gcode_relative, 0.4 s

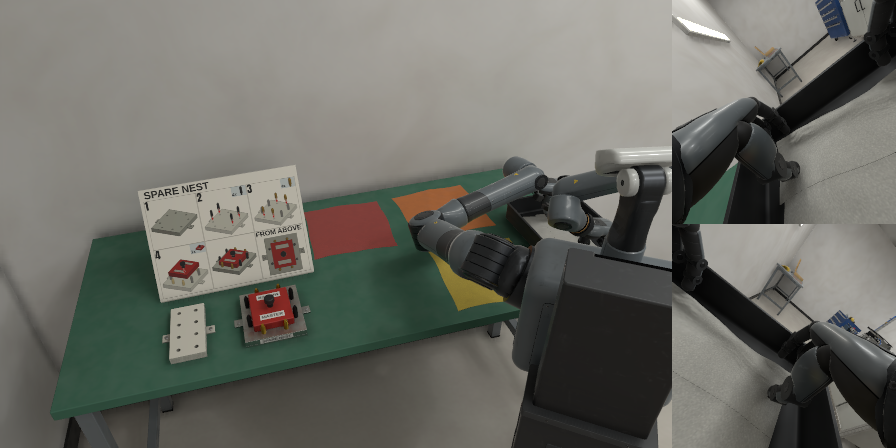R 511 -13 853, 16 -21 -97, 58 -77 26, 29, tips 17 15 124, 26 78 125, 6 44 75, -13 40 67. L 668 102 851, 16 -21 -97, -59 76 -26, 29, tips 16 -15 123, 26 -78 125, 6 -44 75, -13 -40 66. Base. Camera -804 128 1778, 73 37 -58, 41 -91 -6

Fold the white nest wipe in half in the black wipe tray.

T1 G91 G1 X-2.2 Y2.8 Z-0.3 A0.0 B0.0 C0.0 S28.8
T2 G91 G1 X-1.7 Y2.5 Z-0.3 A0.0 B0.0 C0.0 S29.2
